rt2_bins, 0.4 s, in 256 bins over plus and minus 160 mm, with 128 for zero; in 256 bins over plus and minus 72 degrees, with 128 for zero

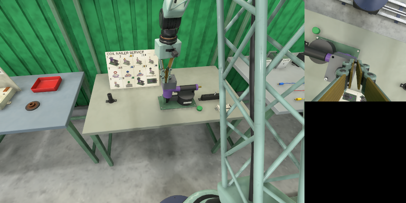R 744 28 264, -2 0 -100, -17 99 0, 7. Camera 59 199 815, 67 -9 -73, -13 -99 0

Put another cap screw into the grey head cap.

0 128 128 128 128 127 65 255
